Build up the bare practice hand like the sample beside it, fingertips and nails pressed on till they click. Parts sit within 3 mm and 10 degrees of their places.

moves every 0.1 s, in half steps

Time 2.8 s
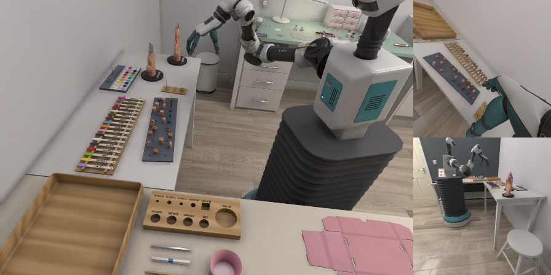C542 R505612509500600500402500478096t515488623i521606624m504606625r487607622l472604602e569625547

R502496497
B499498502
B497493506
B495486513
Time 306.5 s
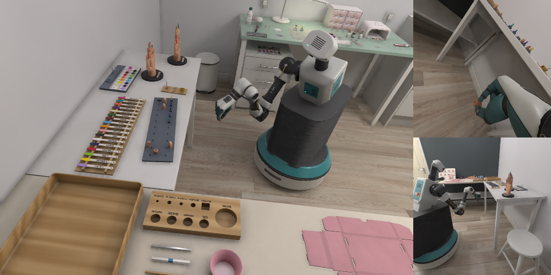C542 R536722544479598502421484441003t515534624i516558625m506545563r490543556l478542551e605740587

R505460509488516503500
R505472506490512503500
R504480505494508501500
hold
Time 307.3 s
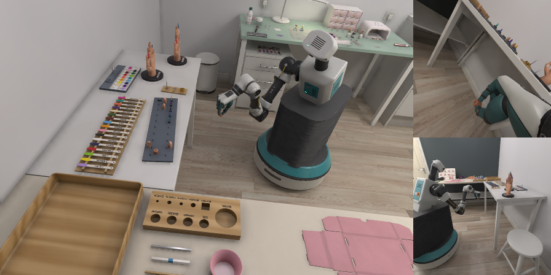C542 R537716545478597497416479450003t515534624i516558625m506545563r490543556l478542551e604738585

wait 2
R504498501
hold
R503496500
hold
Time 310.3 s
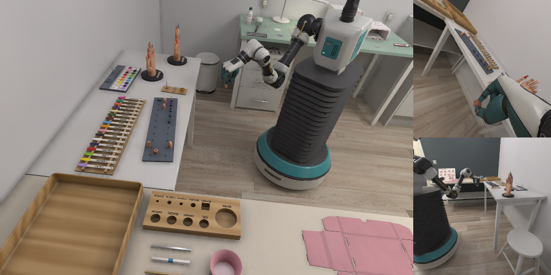C542 R537667545477597496416478450003t515534624i516558625m506545563r490543556l478542551e616681592

R503458500e507448508
R503458500500500500500e505448506
R503460500501500498500e505450506
R503466500e507452508
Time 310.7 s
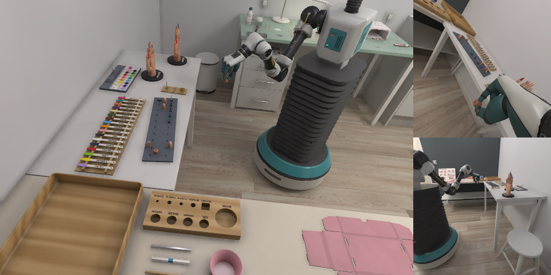C542 R537659545477597497416479450003t515534624i516558625m506545563r490543556l478542551e617670594

R503474500e510458510
Re507474508
hold
hold
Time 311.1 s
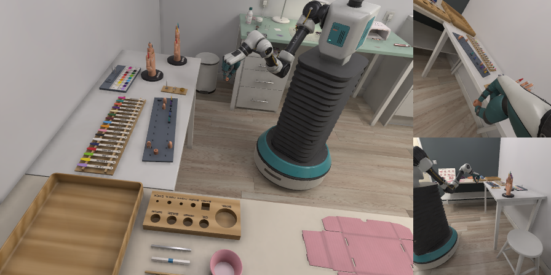C542 R537658546478597497416479450003t515534624i516558625m506545563r490543556l478542551e619665595

R500494500500500500500
hold
hold
hold
B504501499
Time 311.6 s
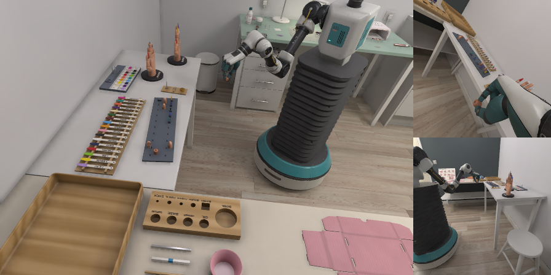C542 R537658546478597497416479450003t515534624i516558625m506545563r490543556l478542551e619665595

R503494500 B509503497
B514506495
B519508493
B524510492
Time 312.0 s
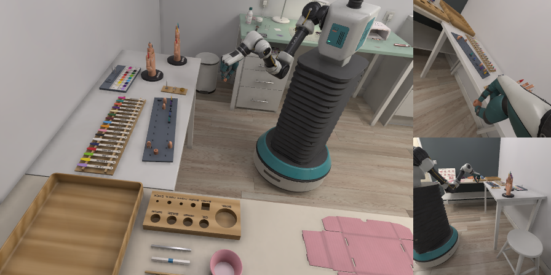C542 R534658543478597497415479451003t515534624i516558625m506545563r490543556l478542551e617665591

B529511490
B533513489
B537514487
B541516486
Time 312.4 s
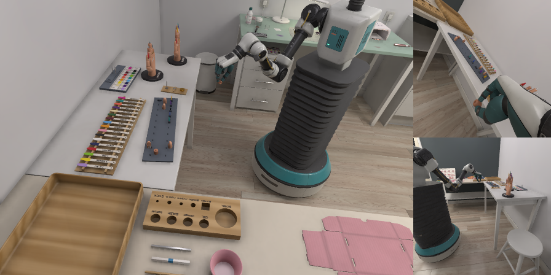C542 R527658534478597498414479454003t515534624i516558625m506545563r490543556l478542551e611665580

B545517485
B548518484
B550519483
B551520483
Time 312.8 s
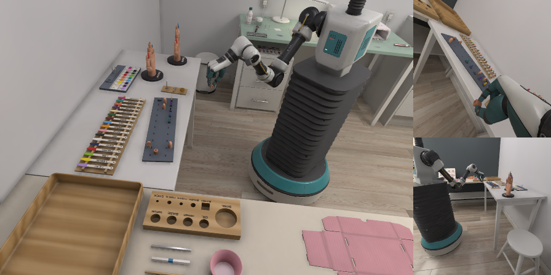C542 R517658525478597499412479458003t515534624i516558625m506545563r490543556l478542551e602665565

B552520482
B553520482
B554521482
B553521482
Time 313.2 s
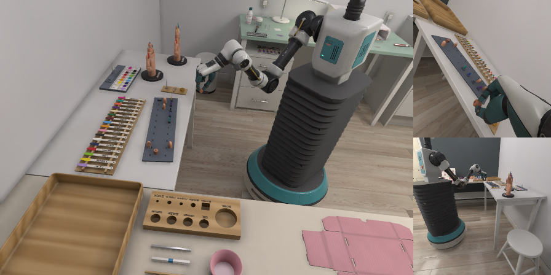C542 R503658511478597500410479463003t515534624i516558625m506545563r490543556l478542551e591665549

B552520482
B551519482
B549518484
B546518484
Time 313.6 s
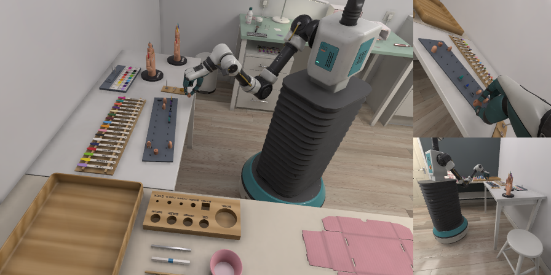C542 R489658500478597501408479467003t515534624i516558625m506545563r490543556l478542551e579665533

B543517485
B540515486
B536514488
B532512489
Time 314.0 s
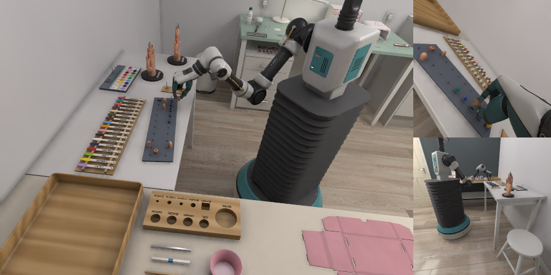C542 R479658492478597502407479471003t515534624i516558625m506545563r490543556l478542551e570665521

B528511491
B523509492
B518507494
B512505496
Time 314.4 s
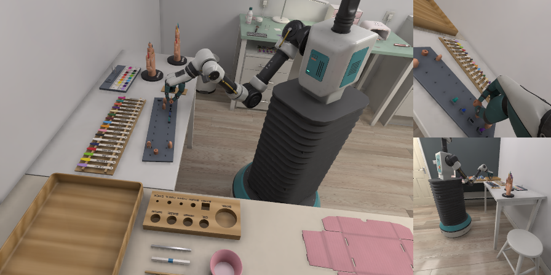C542 R472658487478597503406479473003t515534624i516558625m506545563r490543556l478542551e563665515

B507503498
hold
hold
hold
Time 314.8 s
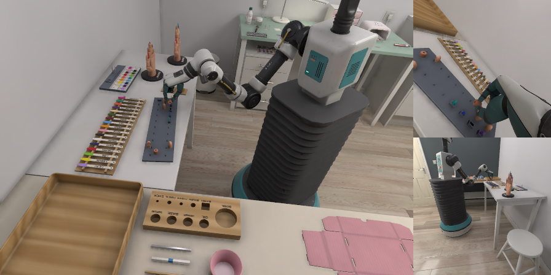C542 R471658486478597503406479474003t515534624i516558625m506545563r490543556l478542551e562665513

hold
hold
R496494489501498498500
R489494479504496495500
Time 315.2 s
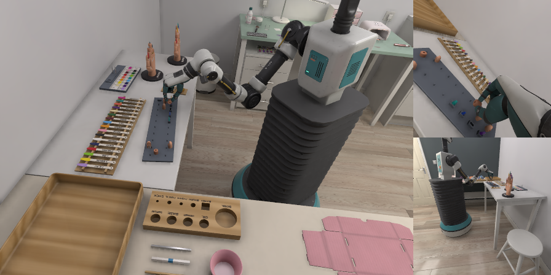C542 R470658486478598503406480473003t515534624i516558625m506545563r490543556l478542551e562664512

R475508463506494489500
R467528451507492485500
R463544446509490482500
R468552450511488483500
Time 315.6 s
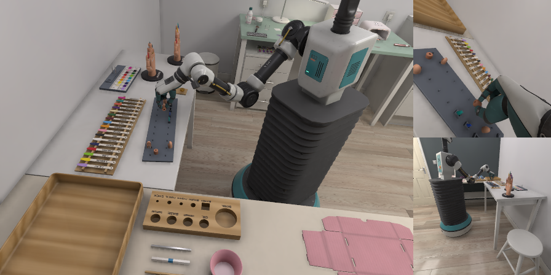C542 R464663477488599507406491467003t515534624i516558625m506545563r490543556l478542551e556658506

R475548460510490487500
R482544471507492491500
R491532483
R499522492
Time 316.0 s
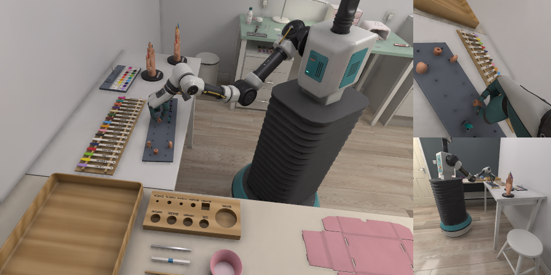C542 R460673471495599512408500462003t515534624i516558625m506545563r490543556l478542551e553653502

R502512497500500500500
R501504498
hold
hold
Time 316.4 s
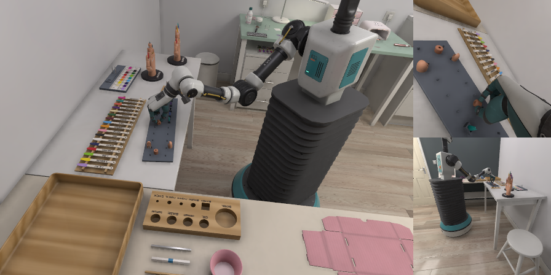C542 R460675470495599512408500462003t515534624i516558625m506545563r490543556l478542551e554653502

hold
R504496501
R503498502499500502500
R503502502
R503506502
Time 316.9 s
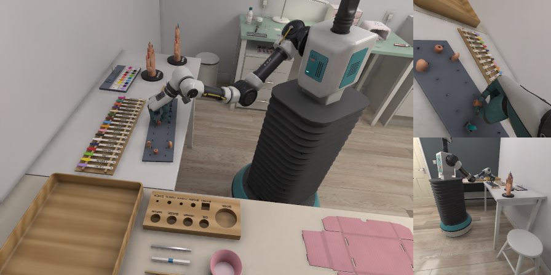C542 R460676471495599511408500462003t515534624i516558625m506545563r490543556l478542551e554654502

R504508501
R503504500
hold
R503496500
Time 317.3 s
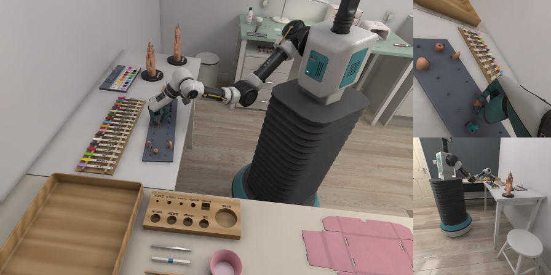C542 R460677471495599511408500462003t515533624i516558625m506545563r490543556l478542551e554654502

hold
hold
hold
hold
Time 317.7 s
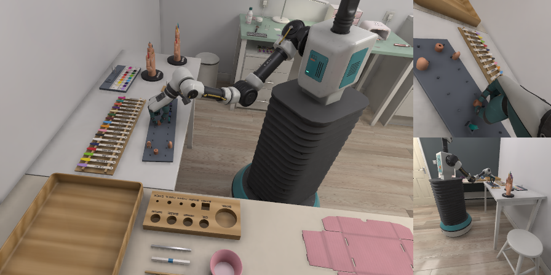C542 R460677471495599511408500462003t515534624i516558625m506545563r490543556l478542551e554655502

hold
Rt501505499i501495499
Rt500501500i500499500
Rt500498500i500502500
Rt500496500i499504500
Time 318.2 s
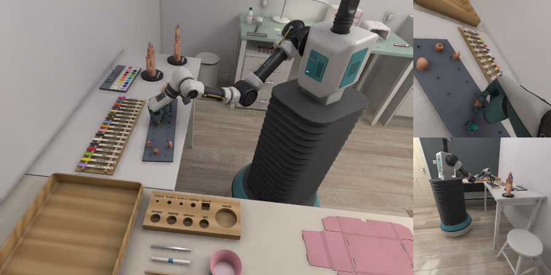C542 R460677471495599511408500462005t515532624i516559626m506545563r490543556l478542551e554655502

Rt500496500
hold
Rt500499500i500503500m500498503r500498504l500499504
Rm500499507r500499503l500499503
